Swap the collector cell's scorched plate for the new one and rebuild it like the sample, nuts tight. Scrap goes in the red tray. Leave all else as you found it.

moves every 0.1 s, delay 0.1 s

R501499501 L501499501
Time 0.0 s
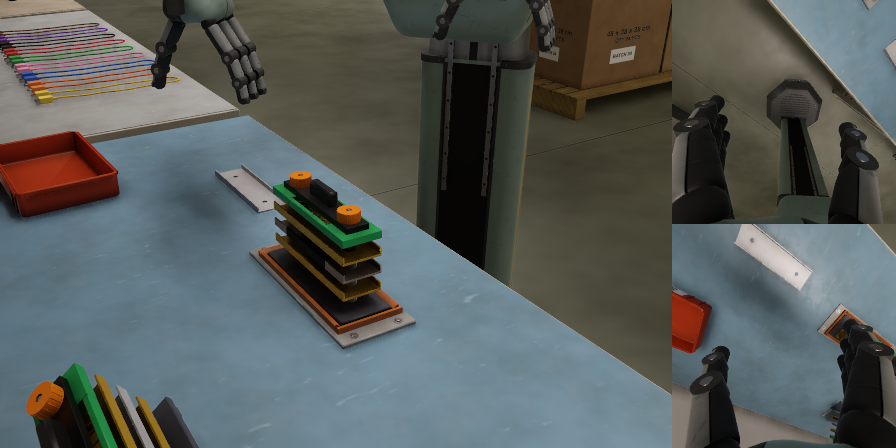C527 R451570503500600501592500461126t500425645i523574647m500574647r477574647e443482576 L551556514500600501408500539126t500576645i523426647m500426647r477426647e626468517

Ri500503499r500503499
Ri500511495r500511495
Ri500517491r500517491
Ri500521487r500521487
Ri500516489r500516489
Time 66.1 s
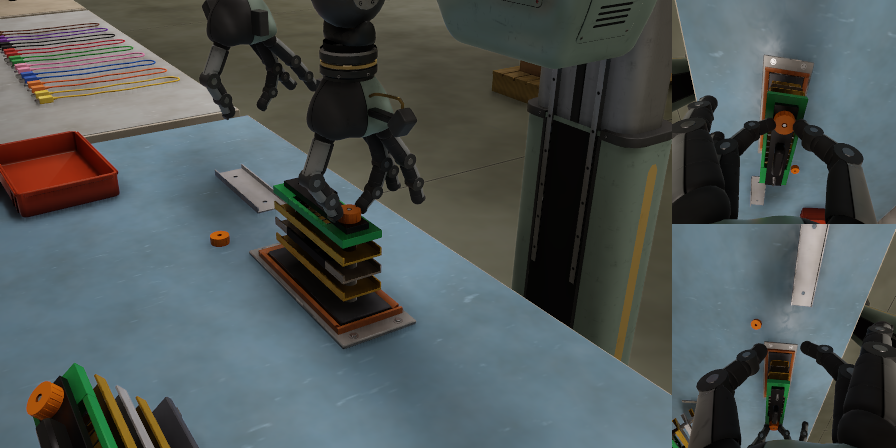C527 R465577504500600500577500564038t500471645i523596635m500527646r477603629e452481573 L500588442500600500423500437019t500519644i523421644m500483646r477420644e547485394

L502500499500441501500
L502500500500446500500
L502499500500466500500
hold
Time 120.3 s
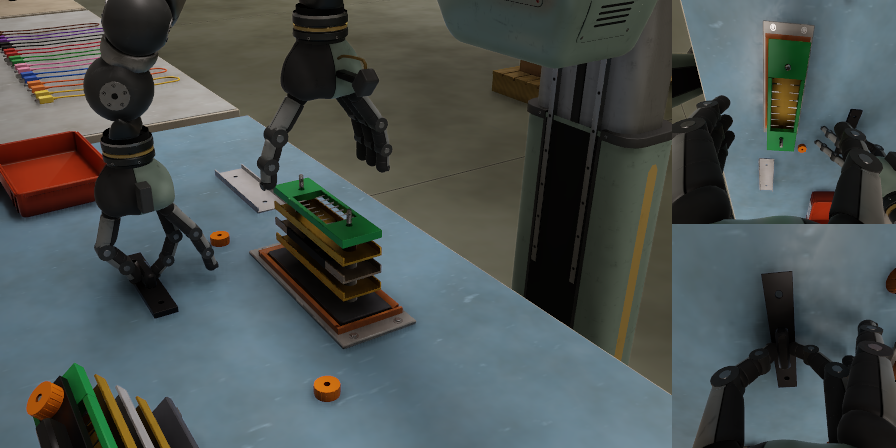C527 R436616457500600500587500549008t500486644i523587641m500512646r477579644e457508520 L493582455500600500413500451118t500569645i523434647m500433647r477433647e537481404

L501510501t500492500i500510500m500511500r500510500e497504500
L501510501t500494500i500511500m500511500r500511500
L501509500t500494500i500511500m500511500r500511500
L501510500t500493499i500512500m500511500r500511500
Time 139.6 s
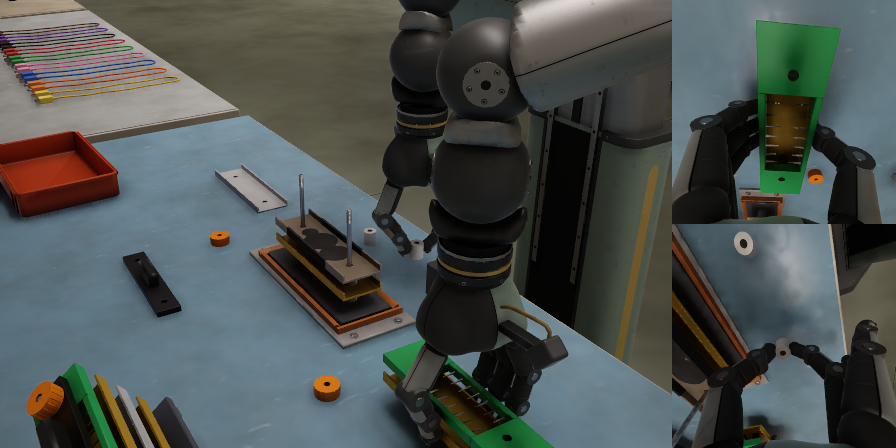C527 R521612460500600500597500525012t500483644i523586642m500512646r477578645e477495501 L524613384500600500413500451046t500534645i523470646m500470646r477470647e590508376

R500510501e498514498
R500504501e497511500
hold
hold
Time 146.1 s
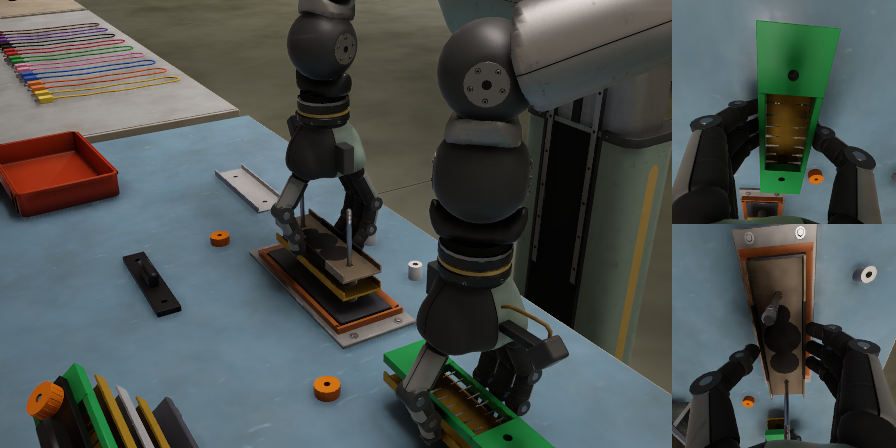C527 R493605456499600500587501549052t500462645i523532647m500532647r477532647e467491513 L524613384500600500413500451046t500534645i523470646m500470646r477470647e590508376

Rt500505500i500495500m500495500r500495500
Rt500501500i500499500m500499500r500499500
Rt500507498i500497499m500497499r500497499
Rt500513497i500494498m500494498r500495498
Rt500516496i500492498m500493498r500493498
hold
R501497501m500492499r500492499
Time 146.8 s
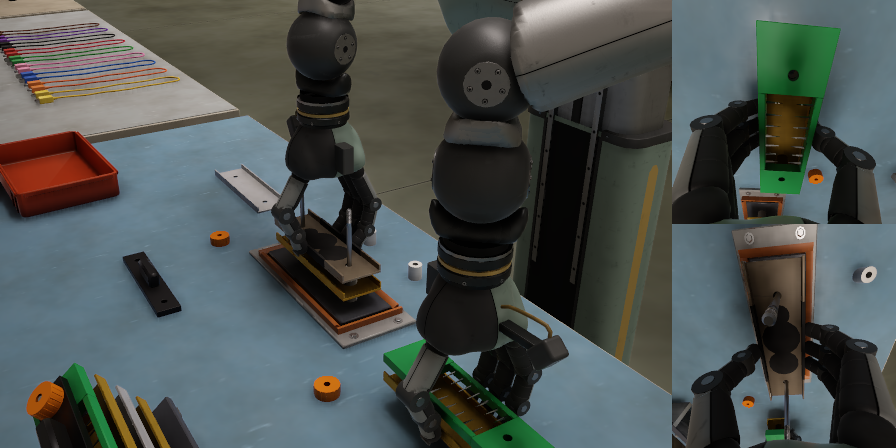C527 R493605456500600500587501549047t500465645i523530646m500530647r477530646e467491513 L524613384500600500413500451046t500534645i523470646m500470646r477470647e590508376

R501489502
R500479502
R500472501e503482506
R501469501e504480507
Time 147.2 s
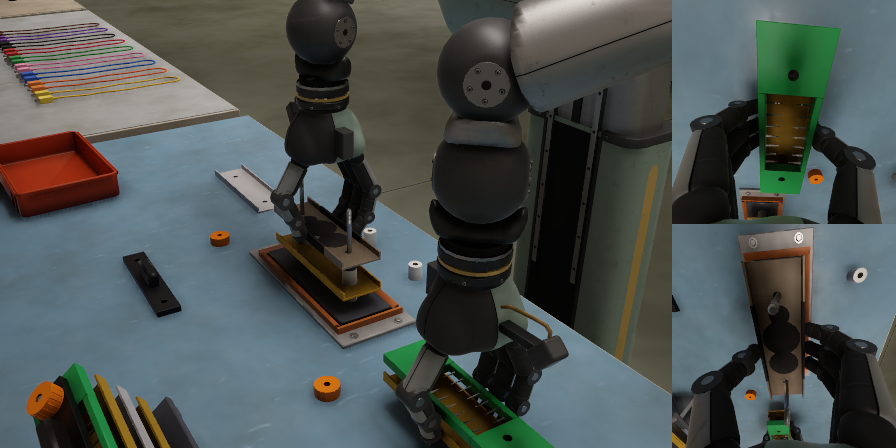C527 R492599456499600500587501549047t500465645i523530646m500530647r477530647e467488514 L524613384500600500413500451046t500534645i523470646m500470646r477470647e590508376

R501467501e504481508
R500468502e504482508
R499467503e504481509
R496469505e502483511
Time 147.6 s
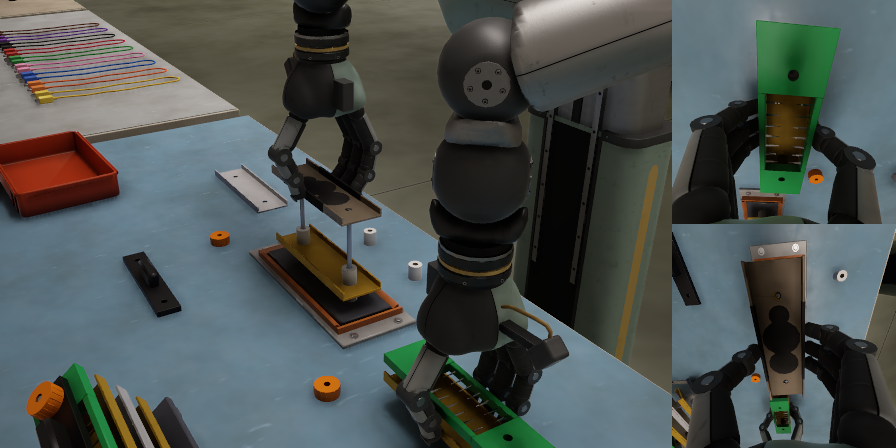C527 R492585456499600500587501549047t500465645i523530646m500530647r477530647e468479518 L524613384500600500413500451046t500534645i523470646m500470646r477470647e590508376

R486477513e496487518
R474487522e490492525
R464494529500499499500e485496531
R457497533e484498535
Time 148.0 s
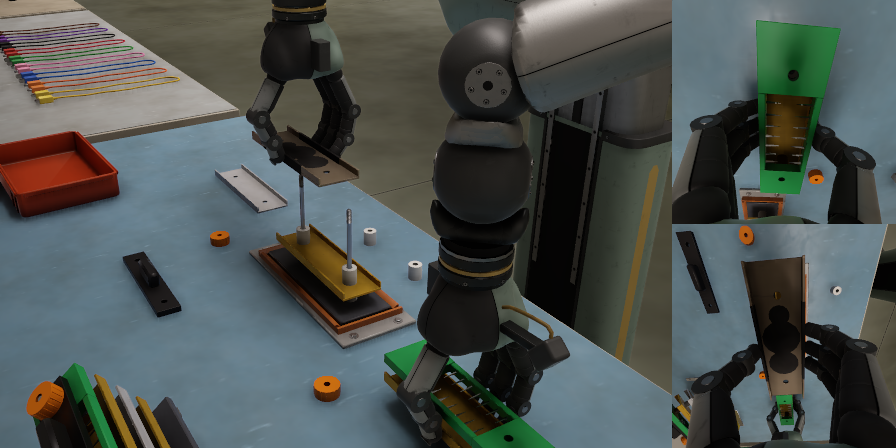C527 R484577462500600500587500549047t500465645i523530646m500530647r477530647e466473527 L524613384499600500413500451046t500534645i523470646m500470646r477470647e590508376

R456500535500499500500e485499535
R456500535
R457501534500499501500
R457503534
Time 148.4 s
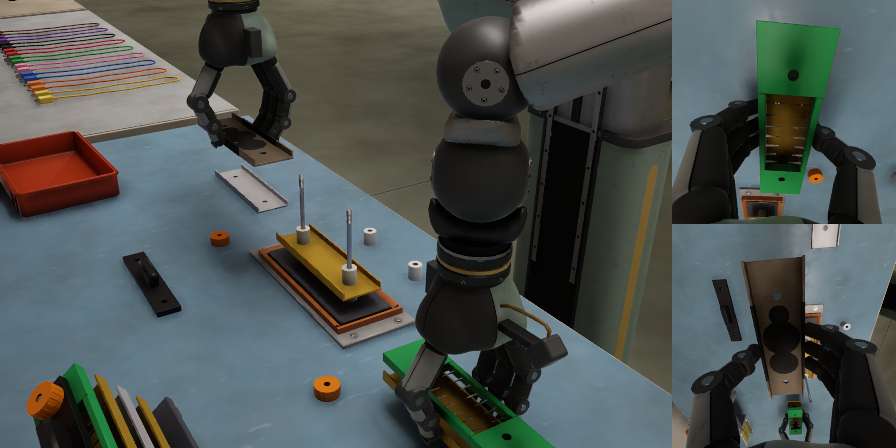C527 R465577477500600499586500551047t500465645i523530646m500530647r477530647e459472543 L524613384500600500413500451046t500534645i523470646m500470646r477470647e590508376

R456504535
R455505535501499500500
R456507534e491513526
R457509534500499501500e488521528
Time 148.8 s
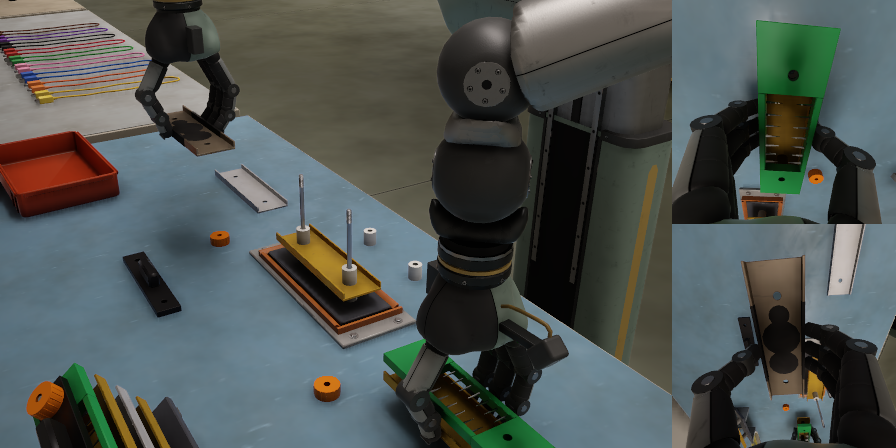C527 R445579491501600500585499552047t500465645i523530646m500530647r477530647e455475558 L524613384500600500413500451046t500534645i523470646m500470646r477470647e590508376

R457509535e489522527
R457509535e493517522
R457509535e493519519
R457509534e494518515
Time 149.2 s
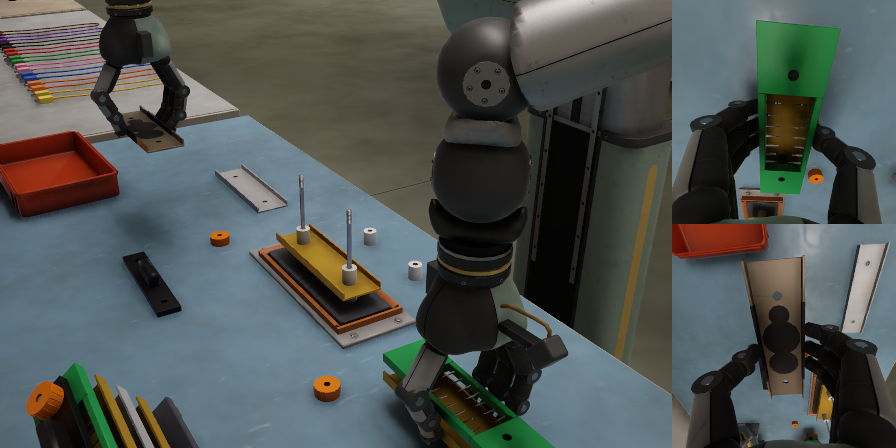C527 R426584506500600500585500553047t500465645i523530646m500530647r477530647e451483570 L524613384500600500413500451046t500534645i523470646m500470646r477470647e590508376

R457510534500499501500
R457510534e496515507
R457510534e495517504
R457512534e495516499
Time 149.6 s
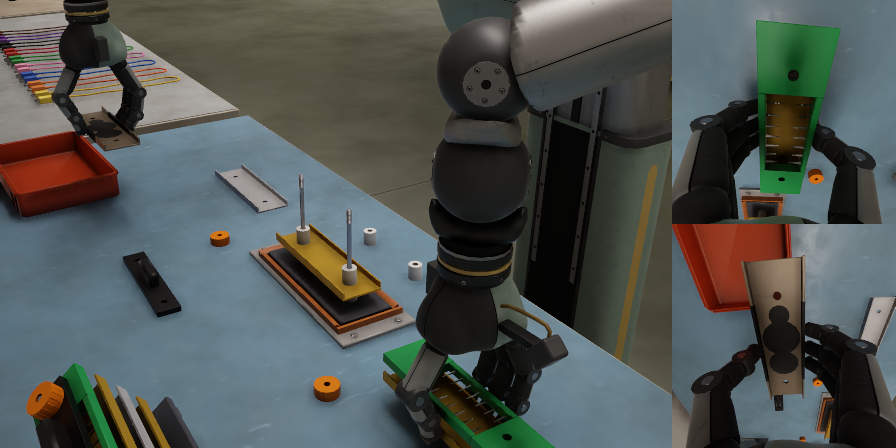C527 R407589520500600500585500553047t500465645i523530646m500530647r477530647e449490577 L524613384500600500413500451046t500534645i523470646m500470646r477470647e590508376

R459515532e494519495
R460518532e493523491
R462520530e493525486
R465521528e493529480
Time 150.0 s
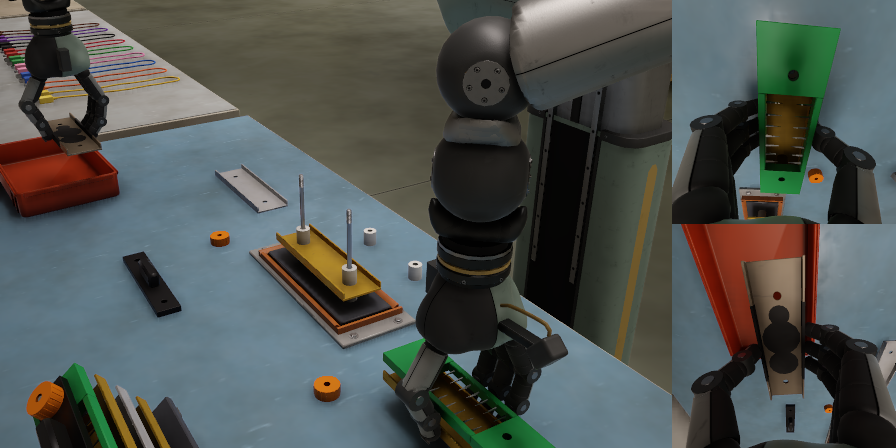C527 R389596534500600500585500553047t500465645i523530646m500530647r477530647e447498576 L524613384500600500413500451046t500534645i523470646m500470646r477470647e590508376

R473517522e495525479
R481512516
R491504508500499501500
hold
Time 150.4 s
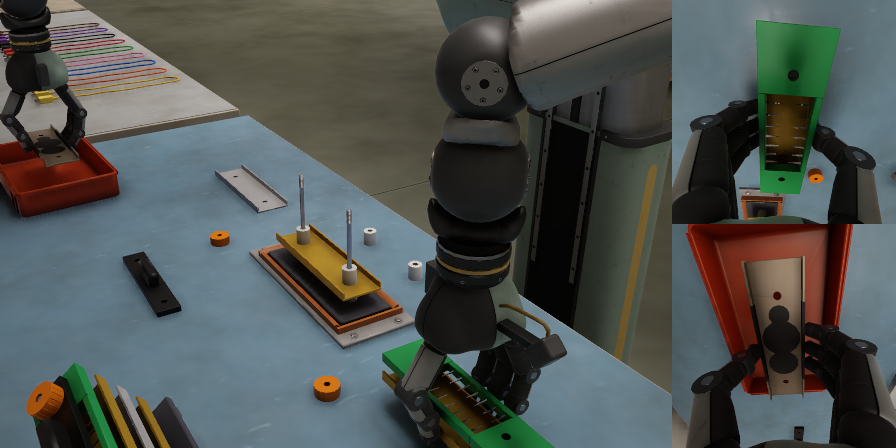C527 R377603543500600499584500554047t500465645i523530646m500530647r477530647e445507570 L523613384500600500413500451046t500534645i523470646m500470646r477470647e590509376

hold
hold
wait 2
R502499500
R503499500
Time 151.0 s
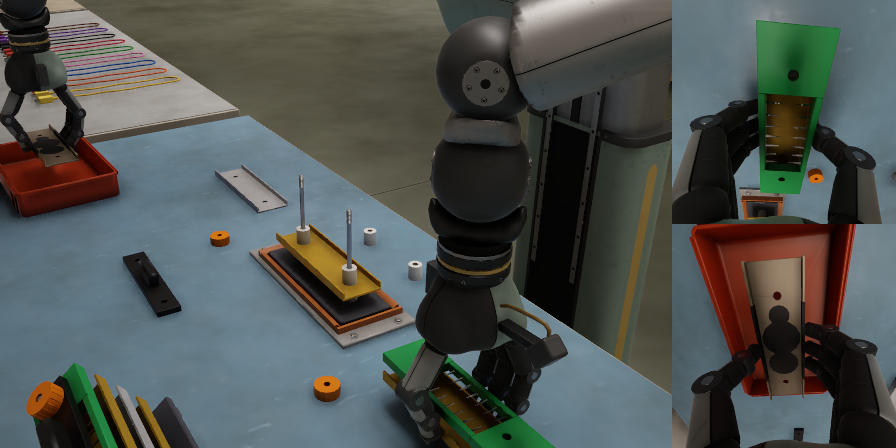C527 R377603543500600500584500554047t500465645i523530646m500530647r477530647e445508569 L524613384500600500413500451046t500534645i523470646m500470646r477470647e590509376

hold
hold
hold
R503507499
R505515497
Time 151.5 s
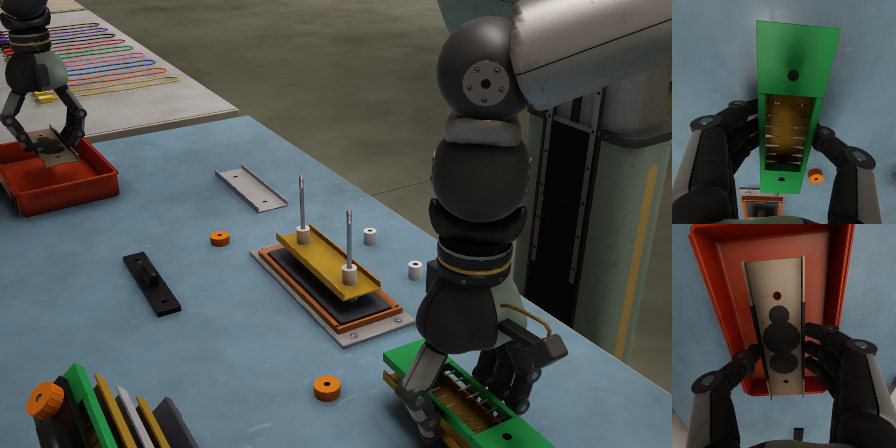C527 R377603543500600500584500554047t500465645i523530646m500530647r477530647e445508569 L524613384500600500413500451046t500534645i523470646m500470646r477470647e590509376

R504521497e498520493
R502523499500501500500
R502522501
R502517501
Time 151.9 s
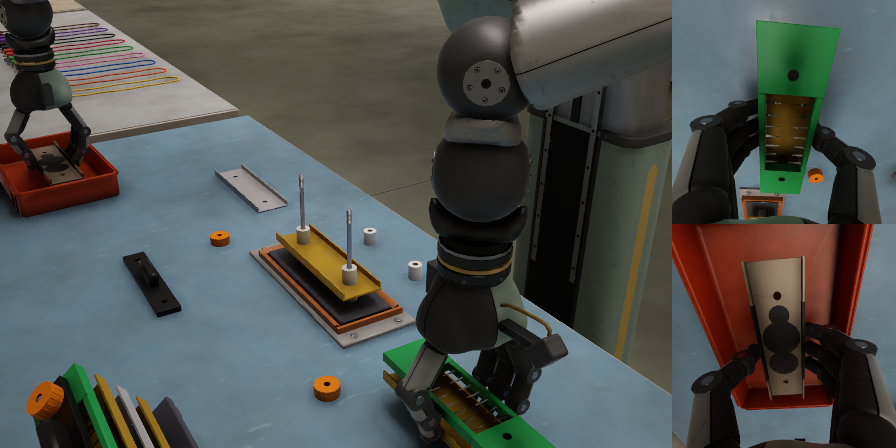C527 R378612541500600500584500554047t500465645i523530646m500530647r477530647e444514568 L524613384500600500413500451046t500534645i523470646m500470646r477470647e590508376

R502511501
R502507501
hold
hold
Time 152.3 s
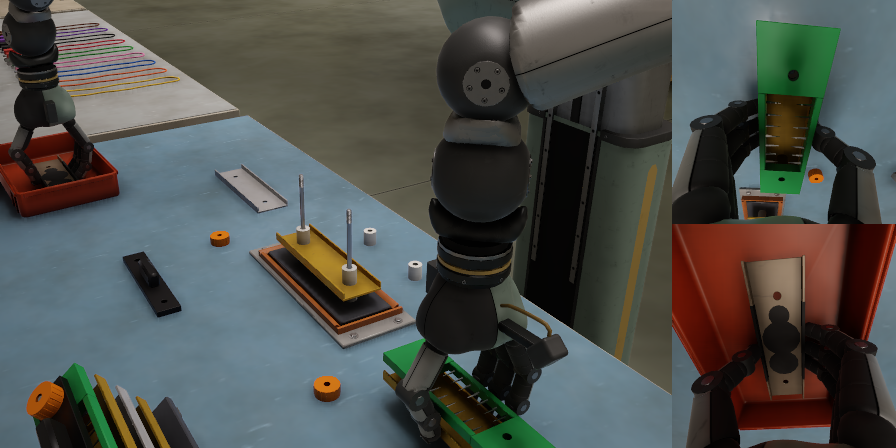C527 R379617541500600500584500554047t500465645i523530646m500530647r477530647e444518567 L524613384499600500413500451046t500534645i523470646m500470646r477470647e590508376

hold
R501503501500499500500t500507499i500496499m500496499r500496499
Rt500499500i500499500m500499500r500499500
Ri500501500m500501500r500501500
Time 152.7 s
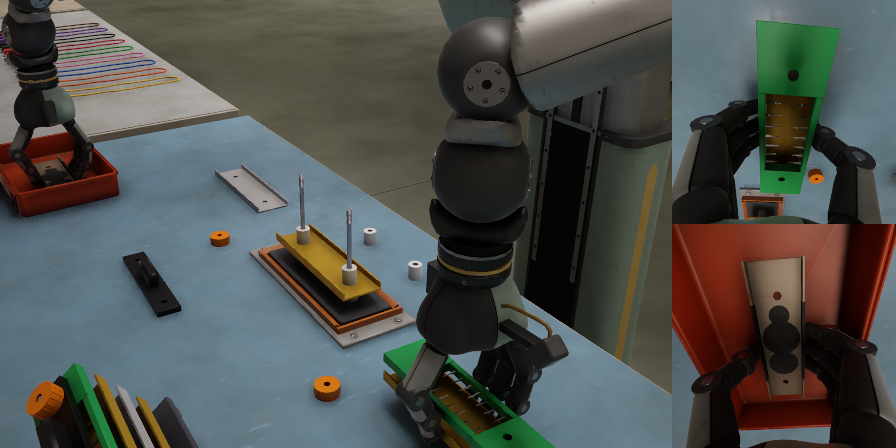C527 R378617541501600500584499554047t500465645i523530646m500530647r477530647e444518566 L524613384500600500413500451046t500534645i523470646m500470646r477470647e590508376

hold
Rt500501500i500502500m500502500r500502500
Rt500499500i500502500r500502500
Rt500496499i500507500m500507500r500507500
R502501501t500491499i500513500m500513500r500513500
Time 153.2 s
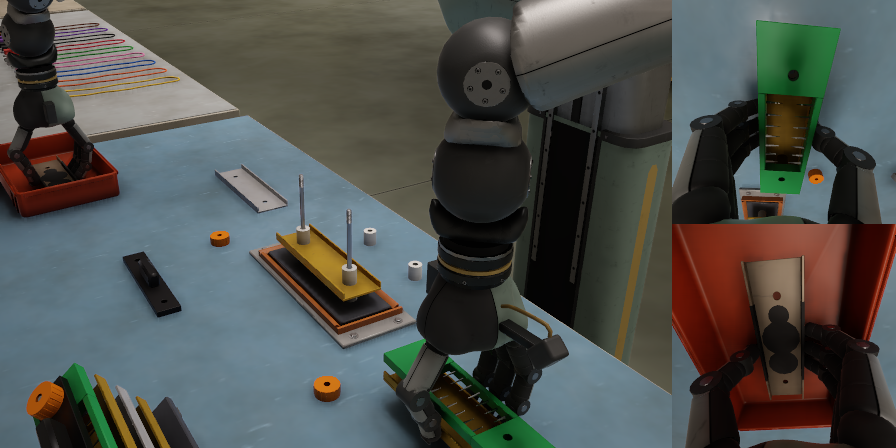C527 R378617541501600500584499554050t500463645i523531646m500531646r477531646e444518565 L524613384500600500413500451046t500534645i523470646m500470646r477470647e590508376

R502492501t500491500i500515500m500515500r500515500
R502481502t500496500i500513500m500513500r500513500
R503467501t500500501i500503500m500503500r500503500
R506460501i500497500m500498500r500498500
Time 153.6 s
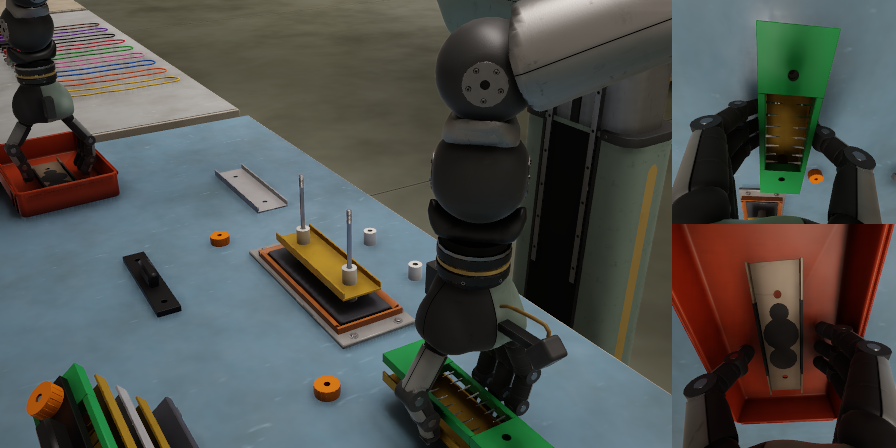C527 R378614541501600500584499554071t500455644i523545646m500544646r477544646e444516567 L524613384500600500413500451046t500534645i523470646m500470646r477470647e590508376

R517466499m500496500r500496500
R529479498t500501500
R540491496500501500500
R547498495
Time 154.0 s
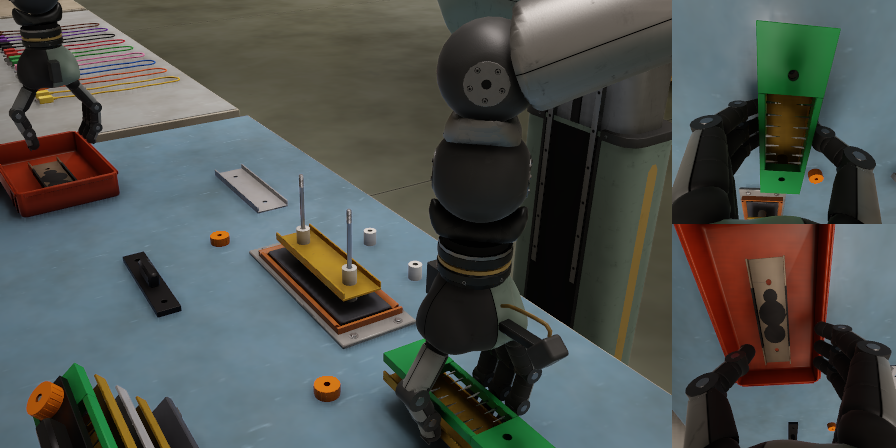C527 R385600541500600500584500554068t500456645i523542646m500542646r477542646e446506578 L524613384500600500413500451046t500534645i523470646m500470646r477470647e590508376

R552501495500501500500
R553501494
R552502494500501499500e507499520
R553502493
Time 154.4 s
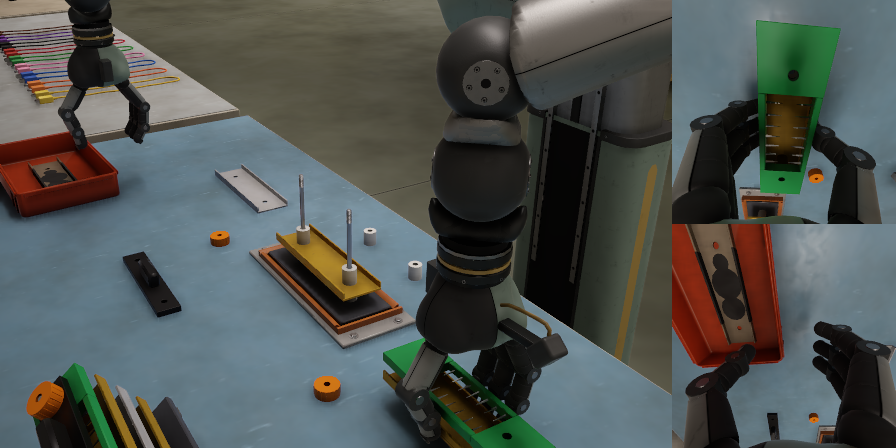C527 R406600538499600500585501553067t500457645i523542646m500542646r477542646e450505593 L524613384500600500413500451046t500534645i523470646m500470646r477470647e590508376

R553502494499501499500
R553501494499502499500
R552502495
R553502494
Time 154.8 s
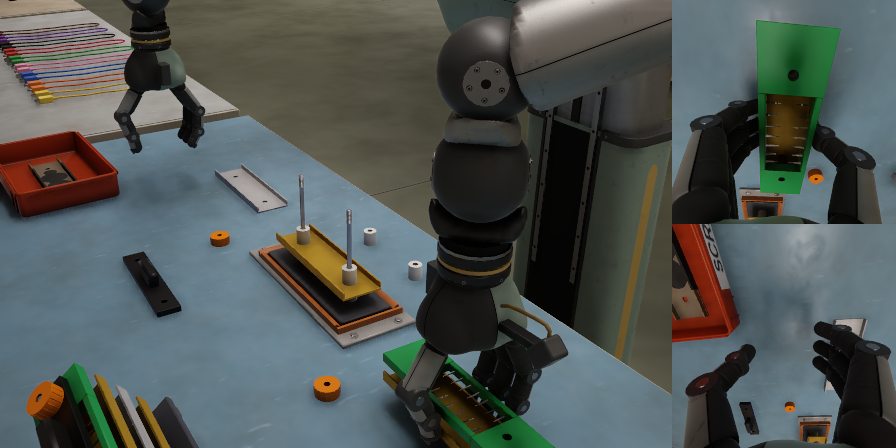C527 R429601535499600500586501551067t500457645i523542646m500542646r477542646e453506601 L524613384500600500413500451046t500534645i523470646m500470646r477470647e590508376

R552503494500501499500e499500497
R551506494e497500493
R543514495500501500500
R533523497
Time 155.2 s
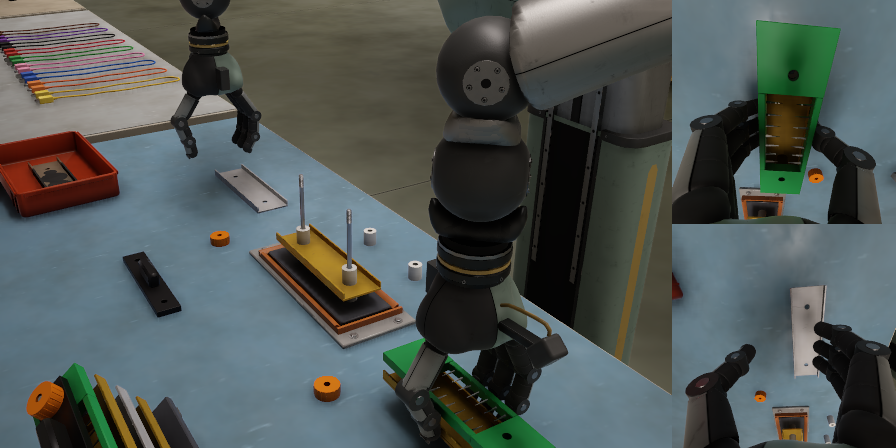C527 R452603533500600500587500550067t500457645i523542646m500542646r477542646e453506601 L524613384500600500413500451046t500534645i523470646m500470646r477470647e590508376

R520525499
R509521500
R503512501
hold
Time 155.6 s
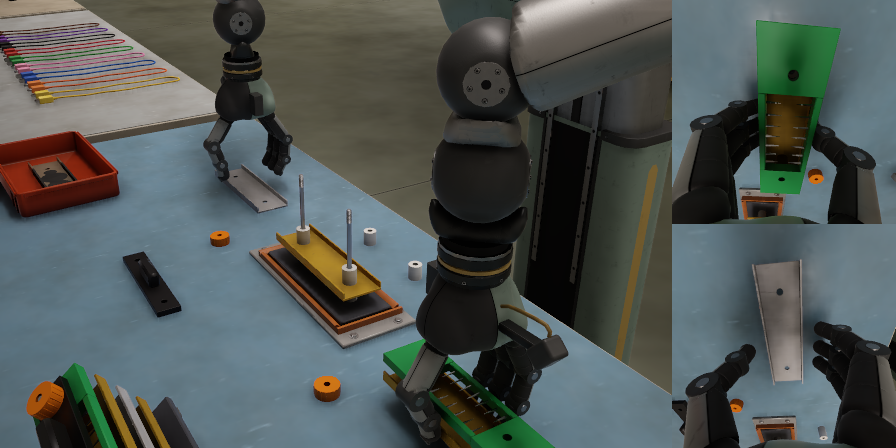C527 R461613531500600500587500549067t500457645i523542646m500542646r477542646e451511597 L524613384500600500413500451046t500534645i523470646m500470646r477470647e590508376

hold
hold
hold
hold
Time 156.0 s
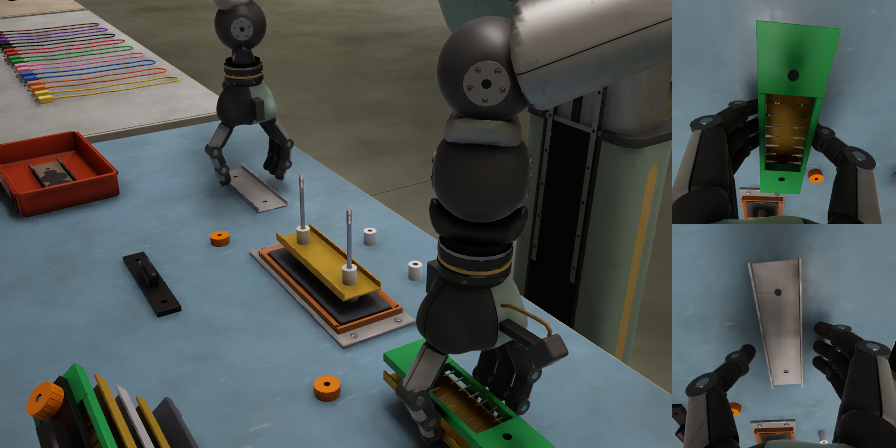C527 R461614532500600500587500549067t500457645i523542646m500542646r477542646e451512597 L524613384500600500413500451046t500534645i523470646m500470646r477470647e590508376

R499499500
hold
R500499501
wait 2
R501508501t500502500i500498500m500498500r500498500
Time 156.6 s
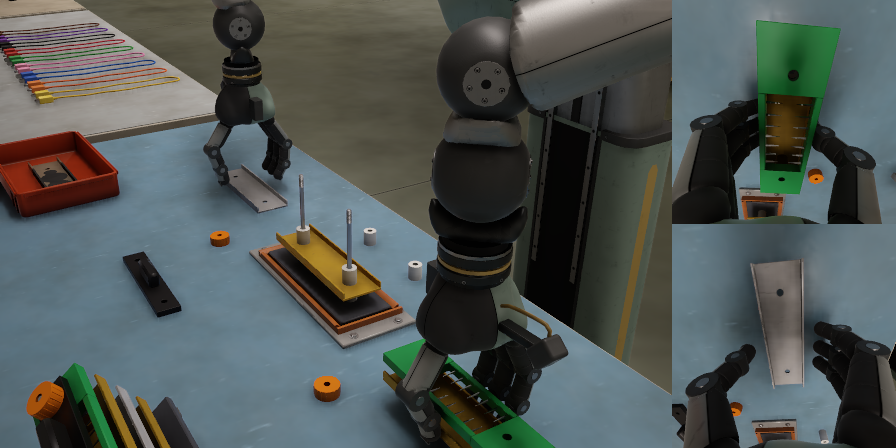C527 R461614531500600500587500549067t500457645i523542646m500542646r477542646e451512597 L524613384500600500413500451046t500534645i523470646m500470646r477470647e590508376

R501515502500499500500t500505500i500495500m500495500r500495500
R501513502
R501507501500500500500t500505500i500495500m500495500r500495500
R501503500t500505500i500495501m500495501r500495501
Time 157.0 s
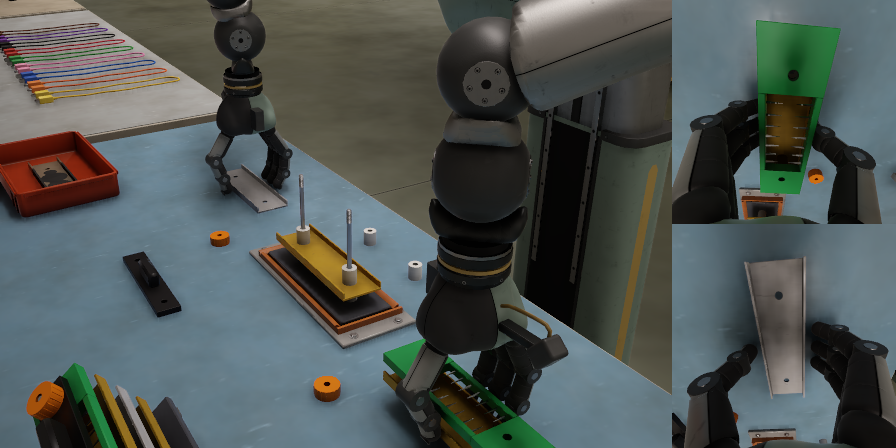C527 R461618532500600500587500550061t500460645i523539646m500539646r477539646e450514597 L524613384500600500413500451046t500534645i523470646m500470646r477470647e590508376

Rt500505500
Rt500505500i500495500m500495500r500495500
Rt500505500i500495500m500495500r500495500
Rt500505500i500495500m500495500r500495500
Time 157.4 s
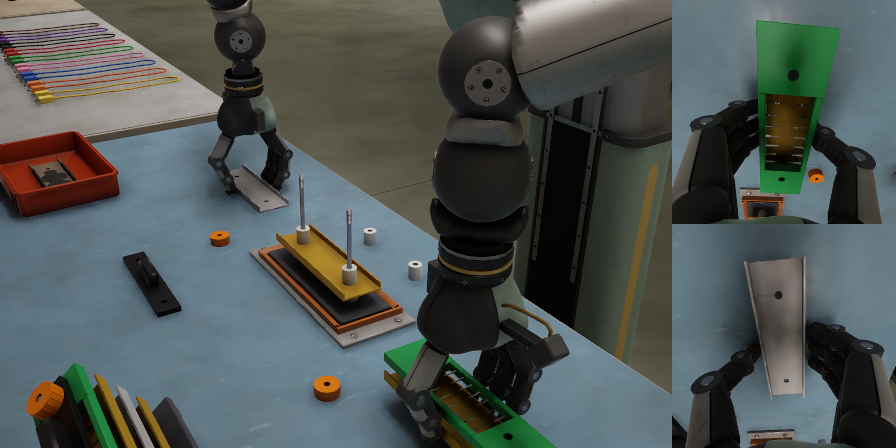C527 R461618532501600501587499550054t500464645i523536647m500536647r477536647e450514596 L524613384499600500413500451046t500534645i523470646m500470646r477470647e590508376

Rt500505500i500495500m500495500r500495500
Rt500501500i500495500m500495500r500495500
Ri500499500m500499500r500499500
Rt500507499i500498500m500498500r500498500
Rt500513497i500495499m500495499r500495499
Rt500516496i500493499m500493499r500493499
Ri500492499m500492499r500492499
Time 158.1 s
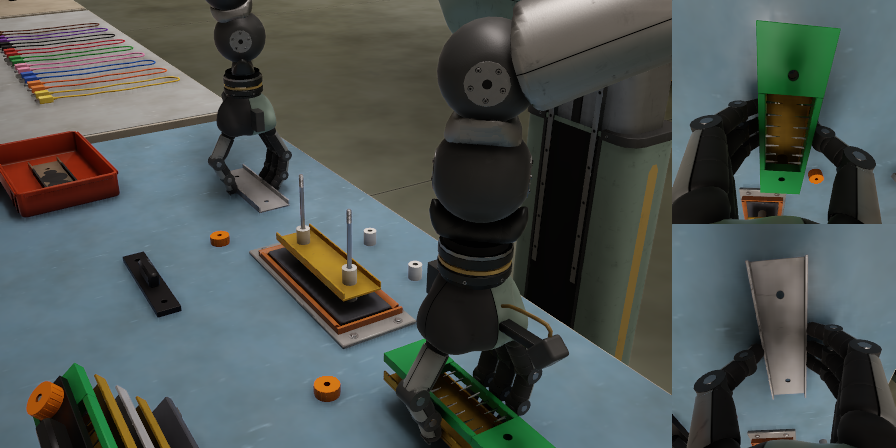C527 R461618532501600501587499550048t500468645i523533646m500533646r477533646e450514596 L524613384500600500413500451046t500534645i523470646m500470646r477470647e590508376

R500503501i500491499m500491499r500491499
hold
hold
hold
R500502501
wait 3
R500493500
R501483499
R504473494e499483496
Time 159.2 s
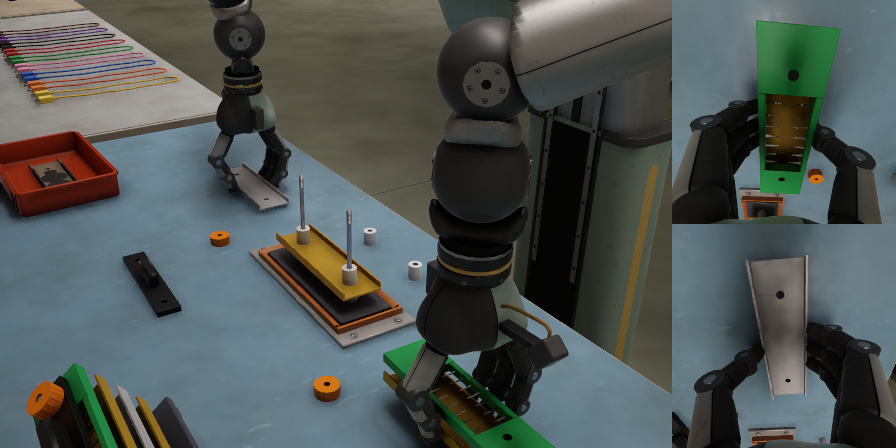C527 R461616531500600500587499550047t500469645i523533646m500533646r477533646e450514596 L524613384500600500413500451046t500534645i523470646m500470646r477470647e590508376

R507468487
R510465478
R513465472e495471470
R514464468e497463464
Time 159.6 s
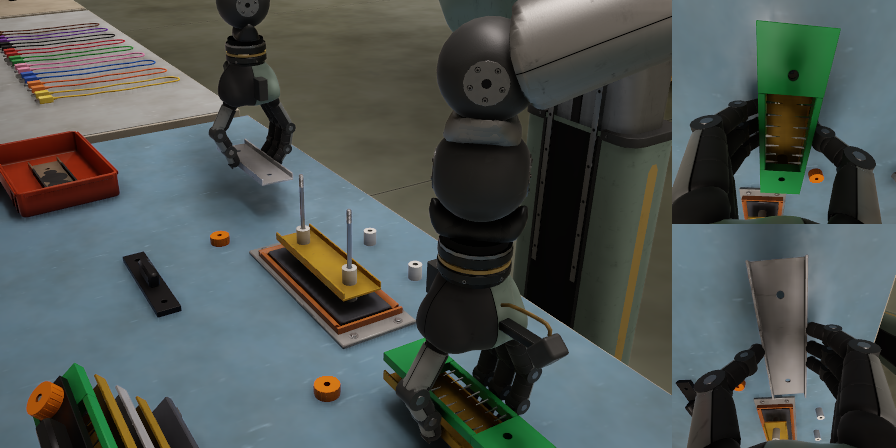C527 R464603524500600500587500550047t500469645i523533647m500533647r477533646e449506592 L524613384500600500413500451046t500534645i523470646m500470646r477470647e589508376

R514465469e501461465
R514465469e503464466
R515467469499500499500e504474470
R515471467e505480467
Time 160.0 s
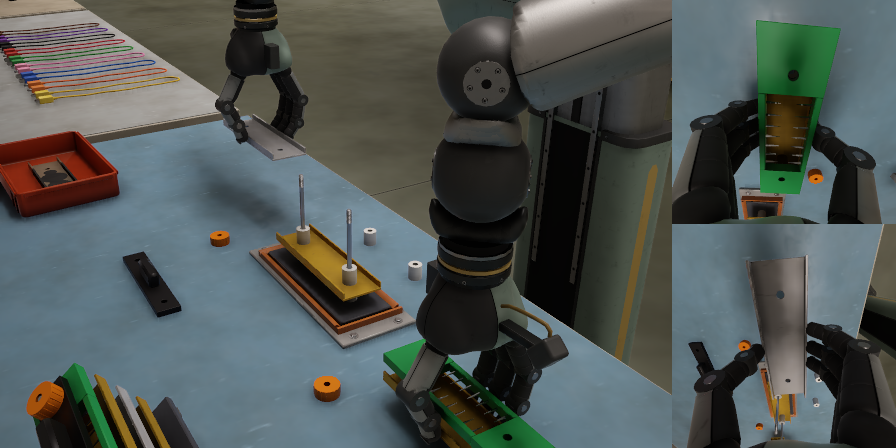C527 R470588510499600500587500550047t500469645i523533647m500533647r477533646e449490577 L524613384500600500413500451046t500534645i523470646m500470646r477470647e590508376

R516476464
R518484460
R519491457
R519497457
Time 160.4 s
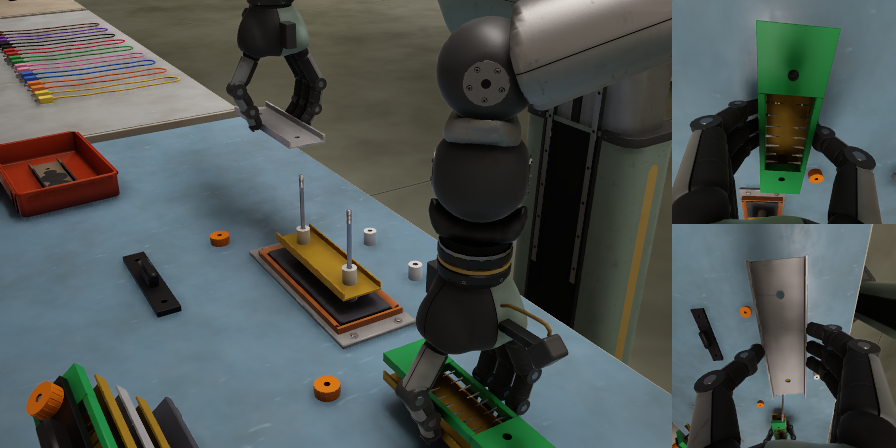C527 R477579493500600500587500549047t500469645i523533647m500533647r477533646e451482560 L524613384500600500413500451046t500534645i523470646m500470646r477470647e590508376

R520499456
R519499457500501500500e513499453
R519499458e516499455
R518499459e517501459
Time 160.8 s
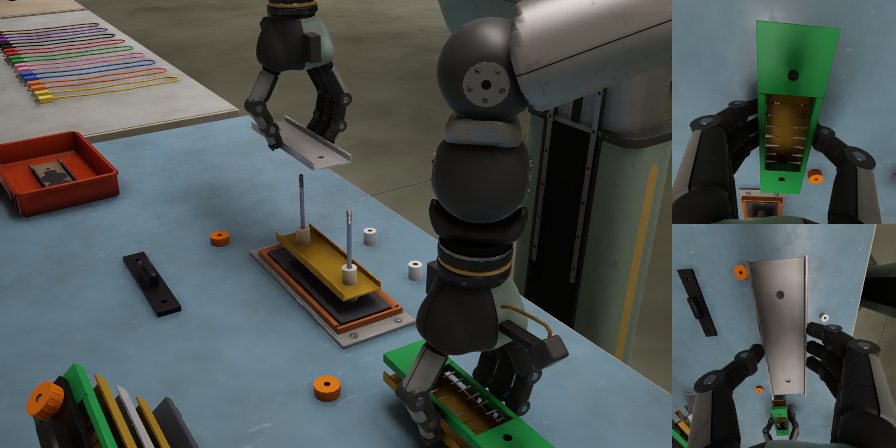C527 R485578473500600501587500549047t500469645i523533647m500533647r477533646e456482539 L524613384500600500413500451046t500534645i523470646m500470646r477470647e590508376

R517500463e516503464
R513502471e514504471
R509506480
R505510489
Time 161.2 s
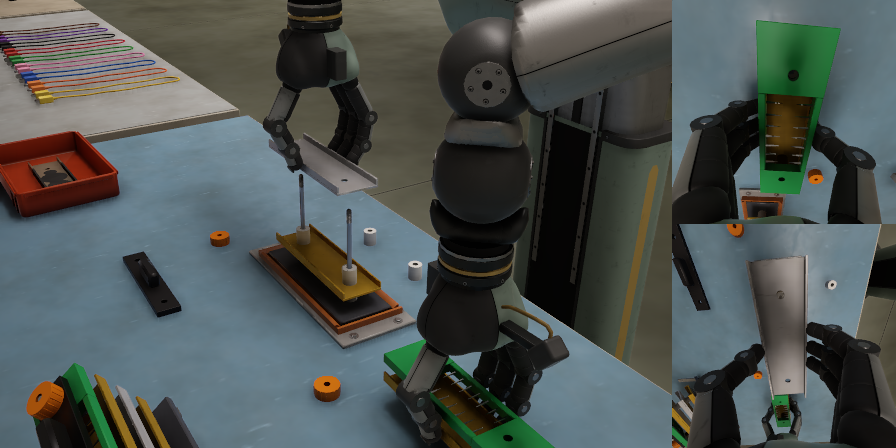C527 R491580458500600501587500549047t500469645i523533647m500533647r477533646e463482523 L524613384499600500413500451046t500534645i523470646m500470646r477470647e590508376

R503511496
R501508500
hold
hold
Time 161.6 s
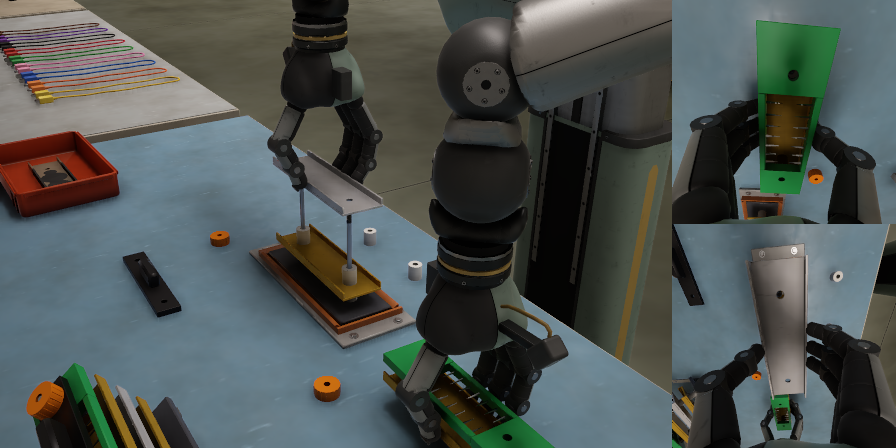C527 R492584455500600500587500549047t500469645i523533647m500533647r477533646e464486519 L524613384500600500413500451046t500534645i523470646m500470646r477470647e590508376

hold
hold
hold
R501499502
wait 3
R500502501
R500504500
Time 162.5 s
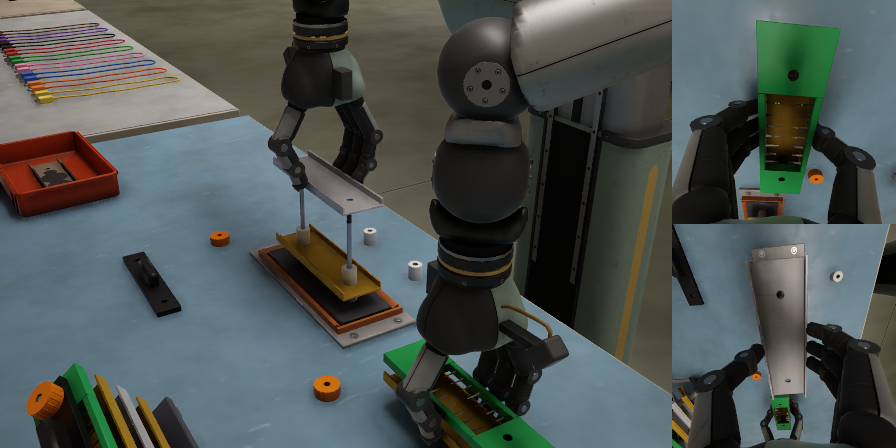C527 R492584456500600500587500549047t500469645i523533647m500533647r477533646e464486519 L524613384500600500413500451046t500534645i523470646m500470646r477470647e590508376

R500505500
R500505501499499500500
R500504502
R500503502500500500500
